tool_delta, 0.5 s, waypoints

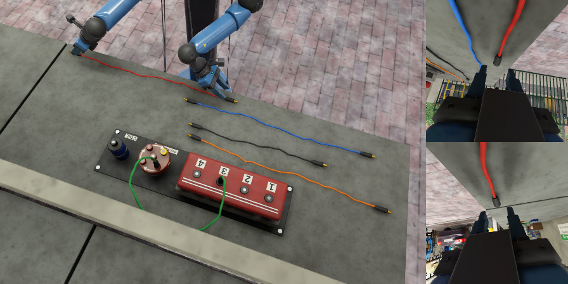R -572 950 881, -65 72 22, -32 0 -95, 40. L 72 951 662, 63 74 -22, 32 0 95, 40. Base. Camera 1007, 3 91 41, 100 -3 0

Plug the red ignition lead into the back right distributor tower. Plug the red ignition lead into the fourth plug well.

R504500547500496500500 L504501545499501500500
